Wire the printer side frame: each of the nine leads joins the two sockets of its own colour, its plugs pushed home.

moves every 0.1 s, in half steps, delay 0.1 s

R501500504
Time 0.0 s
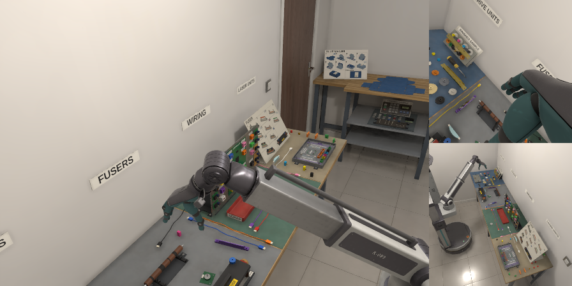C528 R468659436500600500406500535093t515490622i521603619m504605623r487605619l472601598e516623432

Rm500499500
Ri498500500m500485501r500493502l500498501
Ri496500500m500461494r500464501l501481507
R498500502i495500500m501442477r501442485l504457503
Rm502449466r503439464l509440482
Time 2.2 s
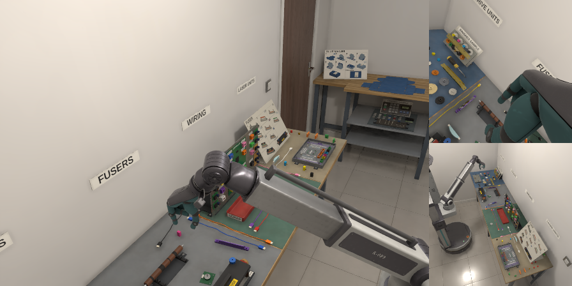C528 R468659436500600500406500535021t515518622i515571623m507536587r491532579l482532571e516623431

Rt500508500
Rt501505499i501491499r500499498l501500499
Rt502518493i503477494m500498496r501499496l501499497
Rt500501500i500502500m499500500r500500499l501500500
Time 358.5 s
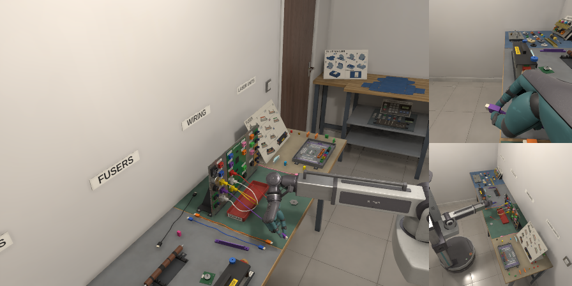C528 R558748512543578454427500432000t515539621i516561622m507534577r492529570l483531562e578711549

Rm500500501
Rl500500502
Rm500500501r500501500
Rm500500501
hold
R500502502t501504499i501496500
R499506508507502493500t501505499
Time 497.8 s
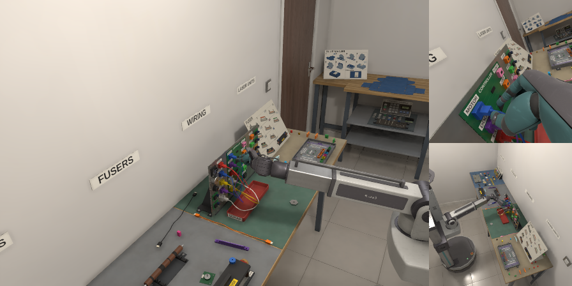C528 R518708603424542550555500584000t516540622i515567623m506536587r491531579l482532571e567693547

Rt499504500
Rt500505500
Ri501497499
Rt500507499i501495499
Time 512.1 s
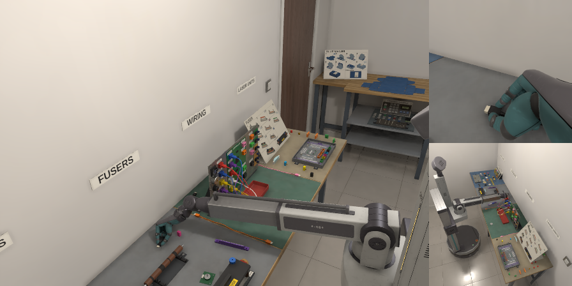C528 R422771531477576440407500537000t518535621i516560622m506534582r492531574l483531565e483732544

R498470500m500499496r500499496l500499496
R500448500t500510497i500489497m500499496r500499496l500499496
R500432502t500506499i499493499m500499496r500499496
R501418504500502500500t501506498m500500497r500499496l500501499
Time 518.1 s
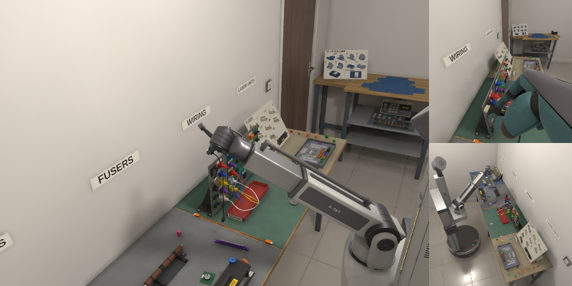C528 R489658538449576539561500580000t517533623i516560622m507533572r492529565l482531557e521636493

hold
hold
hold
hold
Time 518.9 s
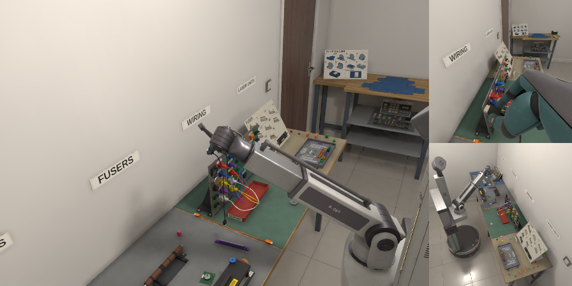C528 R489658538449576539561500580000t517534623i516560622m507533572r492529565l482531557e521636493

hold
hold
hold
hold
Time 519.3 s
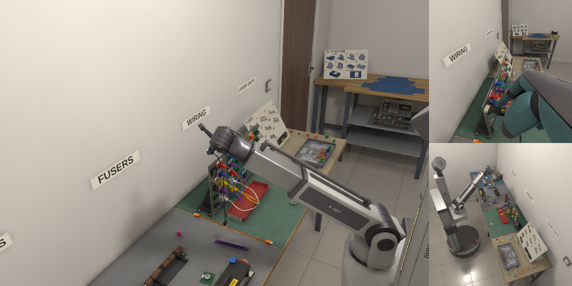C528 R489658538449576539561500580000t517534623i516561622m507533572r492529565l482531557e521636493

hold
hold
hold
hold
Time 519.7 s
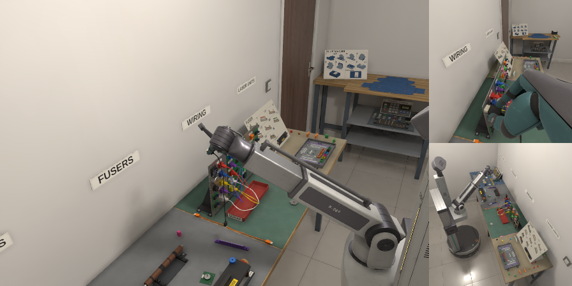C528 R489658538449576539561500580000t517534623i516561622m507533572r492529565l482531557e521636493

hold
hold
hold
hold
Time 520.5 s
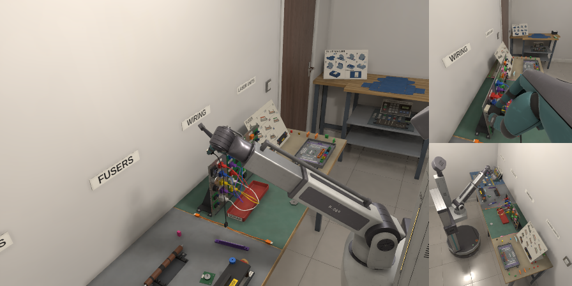C528 R489658538449576539561500580000t517534623i516561622m507533572r492529565l482531557e521636493

hold
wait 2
B498498500
B494493500
B487485500
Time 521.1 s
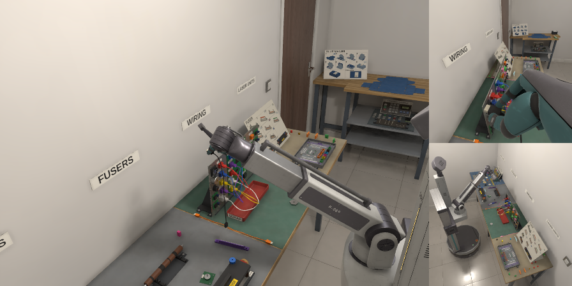C528 R489658538449576539561500580000t517534623i516561622m507533572r492529565l482531557e522636494

B480478500
B474471500
B469465500
B465460501
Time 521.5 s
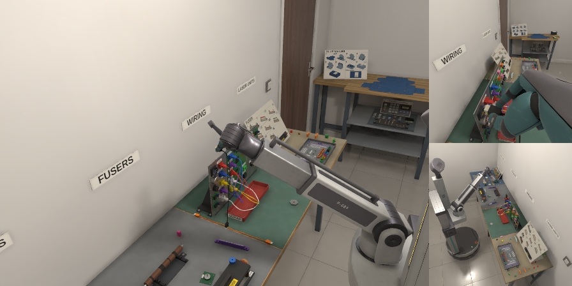C528 R502658545449576539561500580000t517534623i516561622m507533572r492529565l482531557e536636501

B462457501
B460455500
B459454500
B460455501
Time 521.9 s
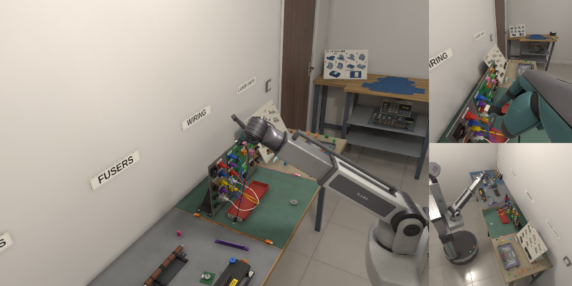C528 R521658555449576539560500580000t517534623i516561622m507533572r492529565l482531557e553636510

B463458501
B466462500
B470466500
B475472500
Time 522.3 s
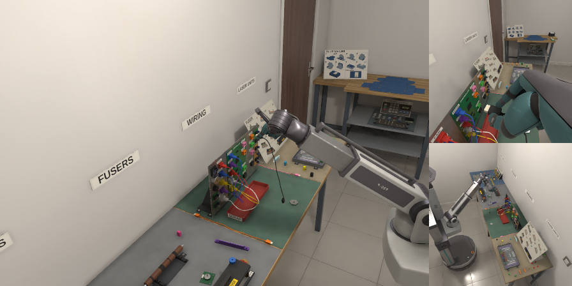C528 R543658566449576539560500580000t517534623i516561622m507533572r492529565l482531557e575636521

B482479500
B489487500
hold
hold
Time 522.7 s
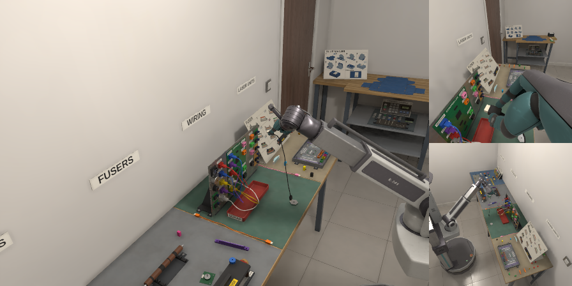C528 R555658572448576539560500580000t517534623i516561622m507533572r492529565l482531557e586636527

hold
hold
hold
hold
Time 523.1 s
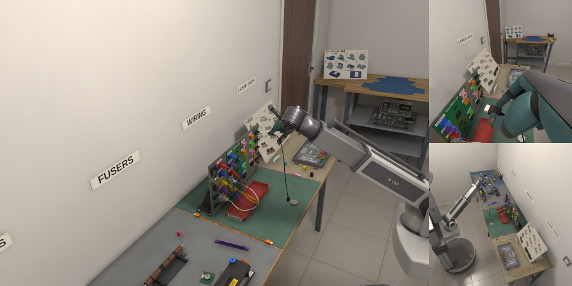C528 R554658572449576539560500580000t517534623i516561622m507533572r492529565l482531557e586636527

hold
hold
hold
hold
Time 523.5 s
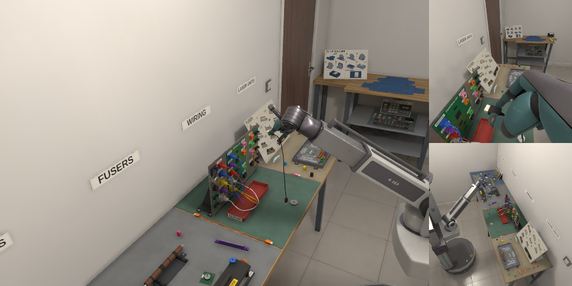C528 R554658572449576539560500580000t517534623i516561622m507533572r492529565l482531557e586636527

hold
hold
R507502517500504500500
R518504531500508500500
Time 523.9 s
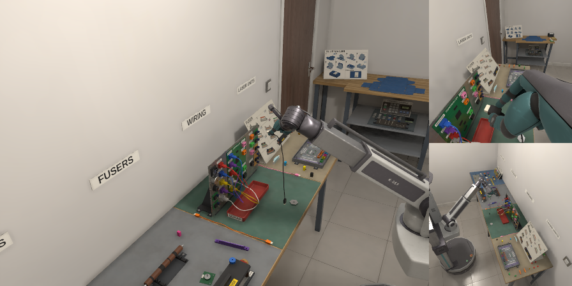C528 R554658572449576539560500580000t517534623i516561622m507533572r492529565l482531557e586636528

R530508552500514500500
R539510568500520500500
R545512581500522500500
R550512586500524500500t501508497i501492498r500500499l501500502
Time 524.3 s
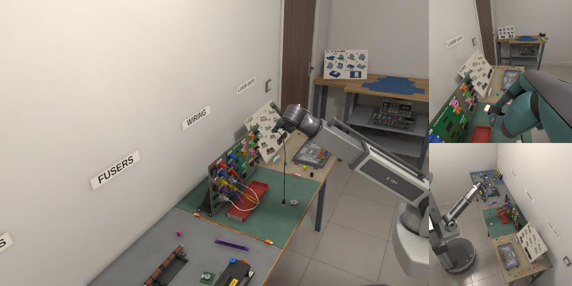C528 R562660584453576545569500572000t517534623i516561622m507533572r492529565l482531557e589638538

R550512586500526498500t501510497i501490498m500500499l501500501
R547512583500524498500t501511496i502489497l501500500
R545512581500524500500t501513495i502487496m500500498r500500498
R545512579500522500500t501514495i502485496
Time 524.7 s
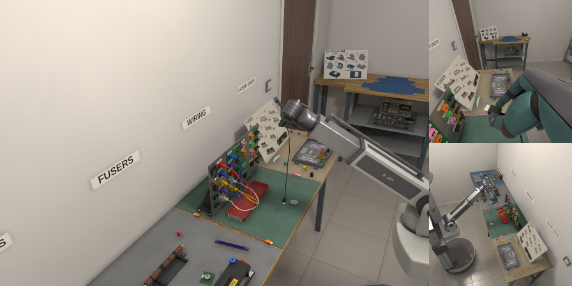C528 R572662601461577551580500560000t518535622i516561622m507533572r492529565l483531558e591640550

R544510573500522500500t501516494i503484495
R538510566500520500500
R530518554500516498500
R522528541500512498500t501514495i502486496
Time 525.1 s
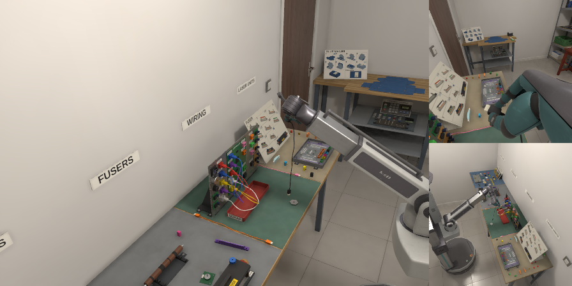C528 R582665618470577557589501546000t518535622i517560622m507533570r492529564l483531557e593642567

R512532524t501512495i501488496l501500500
R504530509t500507497i500493498m500500499
R500524502500502500500t500506498i500494499m500500501l501500501
R498514502
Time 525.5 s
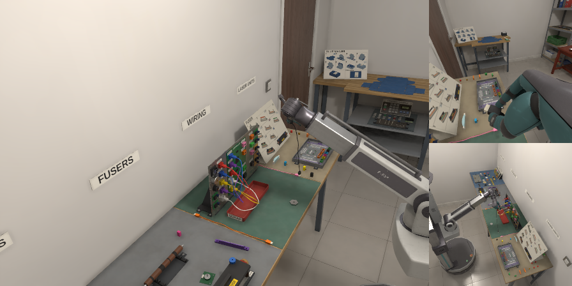C528 R585672622473577558591500542000t518534622i516561622m507533570r492529564l483531557e594648569

R498506502m500500502r499500500l501500502
hold
hold
hold
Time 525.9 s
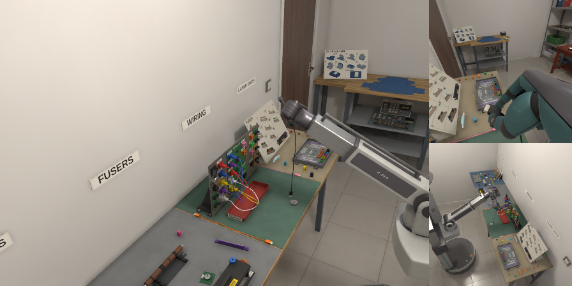C528 R585673622473577558591500541000t517534622i516561622m507533572r492529565l483530558e594649570

hold
hold
hold
hold
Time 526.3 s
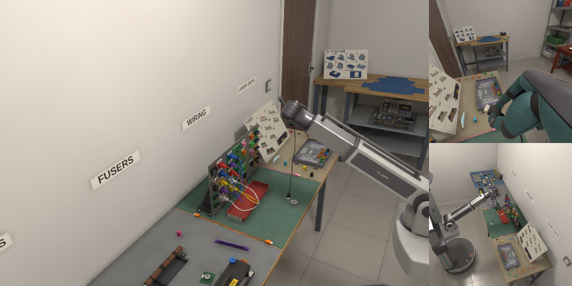C528 R585673622473577558591500541000t517534622i516561622m507533572r492529565l483530558e594648569

R499508506t500509497i501493498
R498516511i501492498r500500498
R496520513t500511497i501491498m500500499l501501500
R494520513m500500498
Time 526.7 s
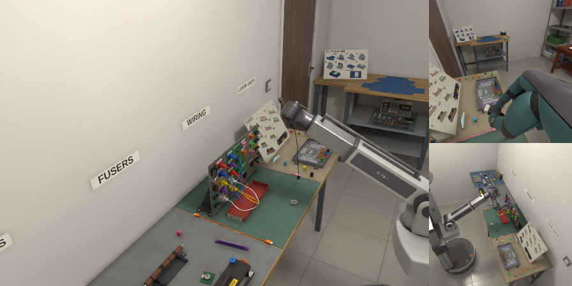C528 R585674623473577558591500541000t517534622i516561622m507533572r492529565l483530558e594650570

R495520517t501510497
R494518525i501490498
R490516536
R488514545
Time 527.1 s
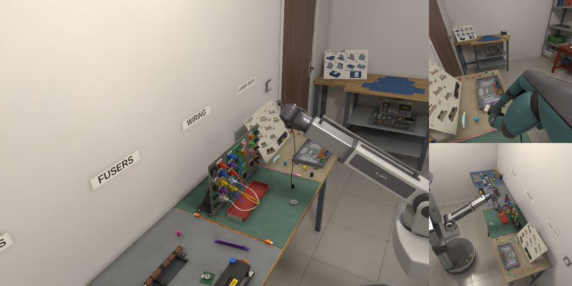C528 R584679627474577558591500541000t517534623i516560622m507533570r492529564l483531557e593653573

R489512551
R488514555
R485522564
R482530570t500512496
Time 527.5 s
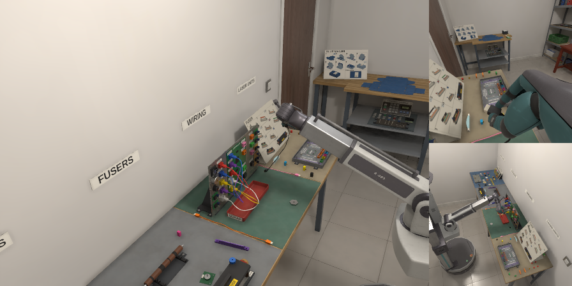C528 R582682638474577558591500541000t518534623i516560622m507533570r492529564l483531557e590656583

R478544569500496500500
R474560561500490500500t501514495i502488497
R470578538502484500500t501516494i502486496
R466592512502478500500t501518493i502484495
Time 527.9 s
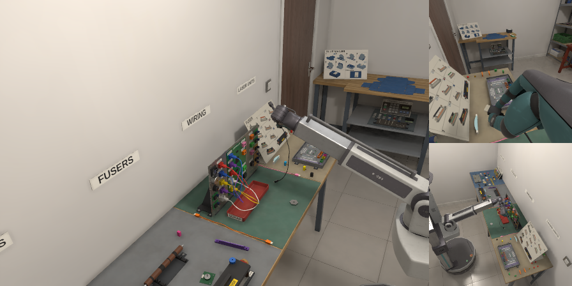C528 R577691652472577557590500544000t517534623i516560622m507533570r492529564l483531557e587663596

R463598499500472502500t502520492i503482494
R462600493500470502500t502521491i504480493
R462602491500470500500
R462602491500472500500r500500498
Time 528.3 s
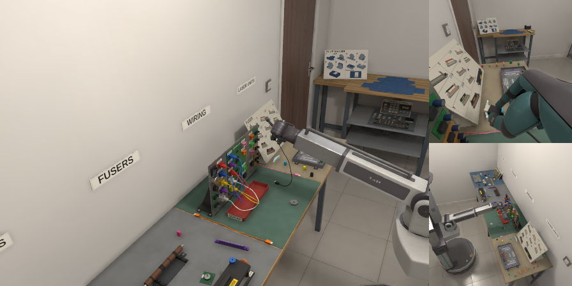C528 R569712653461576552580500560000t518535622i517560622m507533570r492529564l483531557e588681595

R462602491498472500500i499479492
R462602491498470500500
R462598493500470500500t505521492
R462592495500474500500t504521491i504480493
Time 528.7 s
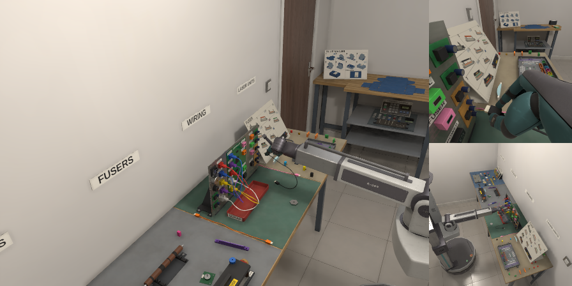C528 R560734652452577542566500575000t517535622i516560622m507533570r492529564l483531557e589700594

R460570503498480500500
R457544512498488500500
R464520515500494500500
R474508513t500518493i499482494
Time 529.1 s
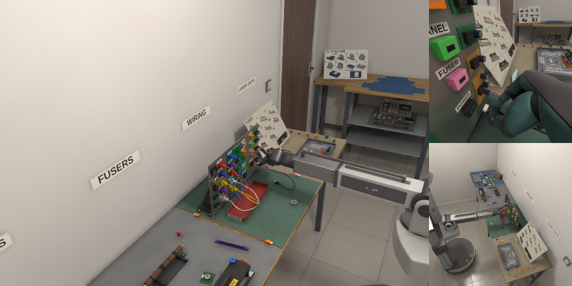C528 R551750653446577534554500584000t519535622i520560622m507533570r492529564l483531557e585714597

R487502508t500512496i497488497l501500500
Rt500510497i498491498
hold
Ri501492498
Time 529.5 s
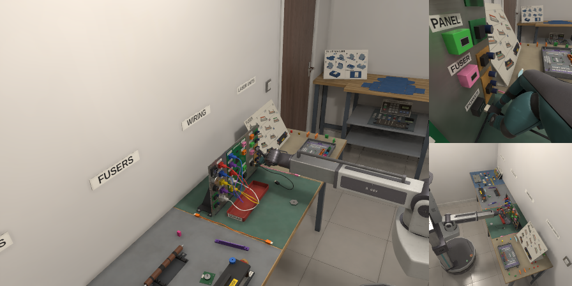C528 R548750654446577534553500585000t518534623i516560622m507533570r492529564l483531557e584714598

hold
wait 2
R497500505504494497500
R493500507506490497500
R493502507504492497500
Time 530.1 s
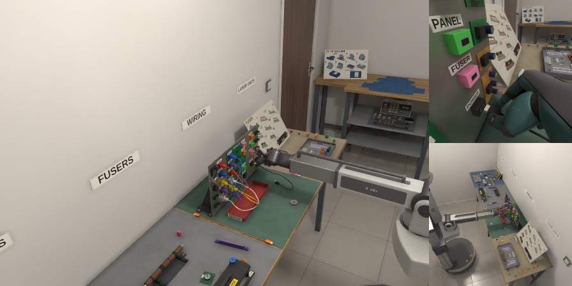C528 R548750655446577534551498586000t518534623i516560622m507533570r492529564l483531556e584714598

R495502505
R495500505
hold
R496498503501500496500
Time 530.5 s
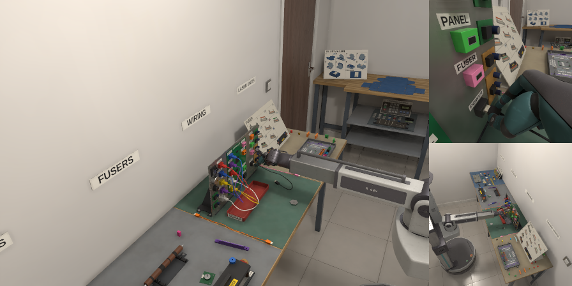C528 R547750655445577533549497587000t518534623i516560622m507533570r492529564l483531556e584715599

R496498503501498494500
R496500503500494500500
R499502504497494509500t501513496i501491498
R500502502496500513500t501515495i502489497
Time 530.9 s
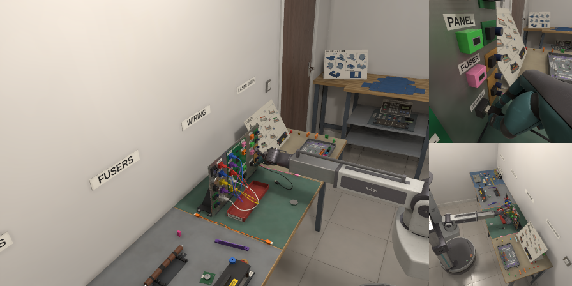C528 R546750656446578533547496588000t518534623i516560622m507533570r492529564l483531556e583714599

R498504500499506516500t501517493i502487496
R496502499500510510500t502518492i503484495
R496500499500510500500t502515494i502486496
R496498501502502489500t502516494i502483495
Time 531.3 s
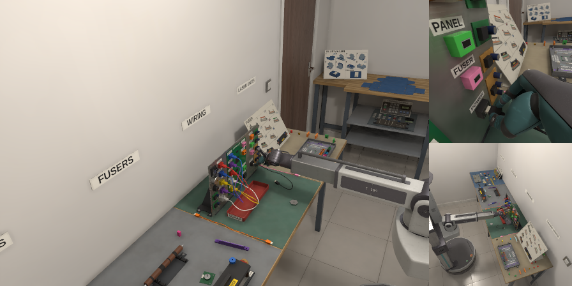C528 R546750656441573534551501586000t517535622i516561622m507533570r492529564l483531556e584715599

R496498503503494485500t503518493i503481494
Rt503520492i504479493
R498502502501498504500
hold
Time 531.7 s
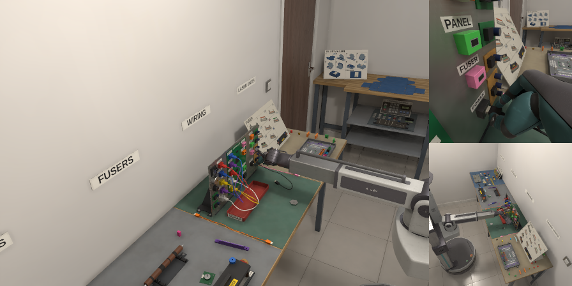C528 R546750656445576534549496587000t518535622i518560622m507533570r492529564l483531556e584715599

Ri501479492
hold
hold
R496502501496508511500
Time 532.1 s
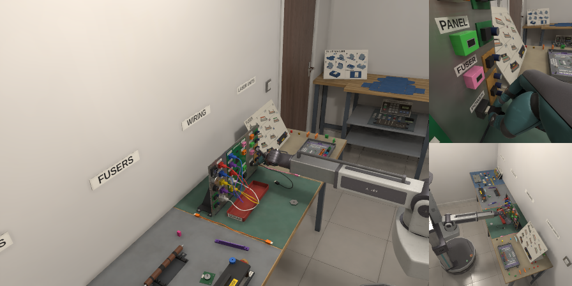C528 R546750656443575534549498587000t518535622i518560622m507533570r492529564l483531556e584715599

R496502499493514519500
R498504498500510524500
R498506500511504526500
R498506500515500528500
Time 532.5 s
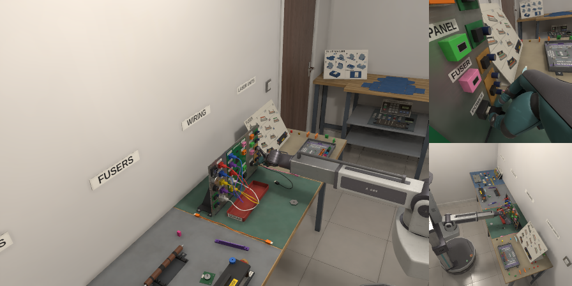C528 R546750656436566538555505584000t517535622i518560622m507533570r492529564l483531556e586718597

R498506500517500527500t504521491i501480493
R500506500515500526500t500519492i500483495
R500506498514500524500t499513495i500490497
R498506498513504518500t499511496i501491498
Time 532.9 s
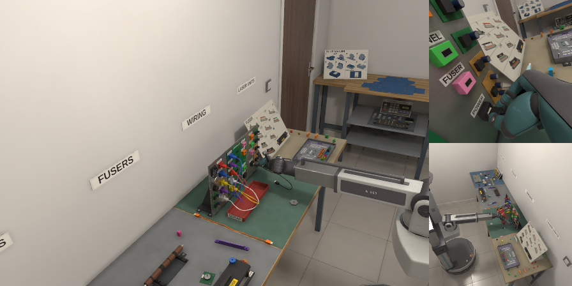C528 R546750656424548545554506584000t516535622i516561622m507533570r492529564l483531556e591727594

R496504499512506510500
R496504503505498503500t501512496i502488497
R497502505496490501500t501514495i502486496
R496498503487500498500t502516494i503484495
